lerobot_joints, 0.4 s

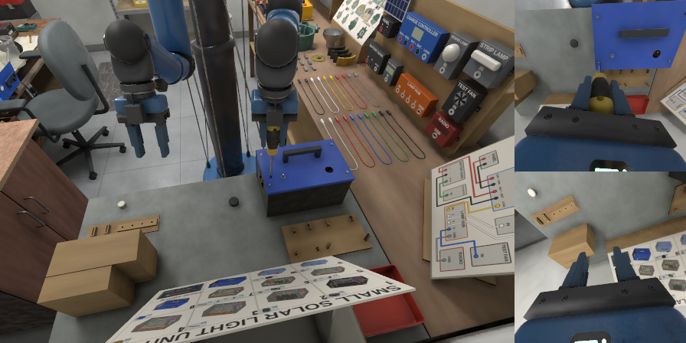R joints 35 -1 131 0 -108 0, 393 -435 316, 30 -21 -93, 58 82 0, 46. L joints -42 46 60 0 -107 5, 526 -187 314, 0 0 -100, 60 80 0, 33. Torso joints 845. Base. Camera 871 -472 726, -53 37 -76, 58 82 -1
{"right_j1.pos": 35.1, "right_j2.pos": -0.5, "right_j3.pos": 130.8, "right_j4.pos": 0.1, "right_j5.pos": -108.5, "right_j6.pos": 0.1, "right_grip.pos": 49, "left_j1.pos": -42.2, "left_j2.pos": 46.0, "left_j3.pos": 60.3, "left_j4.pos": -0.2, "left_j5.pos": -106.5, "left_j6.pos": 5.4, "left_grip.pos": 35, "t1.pos": 845.0, "forward.pos": 0.0, "left.pos": 0.0, "turn_left.pos": 0.0}

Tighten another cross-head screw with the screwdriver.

{"right_j1.pos": 35.2, "right_j2.pos": -0.6, "right_j3.pos": 130.9, "right_j4.pos": 0.2, "right_j5.pos": -108.4, "right_j6.pos": 0.1, "right_grip.pos": 49, "left_j1.pos": -41.9, "left_j2.pos": 45.0, "left_j3.pos": 62.1, "left_j4.pos": -0.1, "left_j5.pos": -106.9, "left_j6.pos": 48.2, "left_grip.pos": 25, "t1.pos": 845.0, "forward.pos": 0.1, "left.pos": 0.0, "turn_left.pos": 0.0}
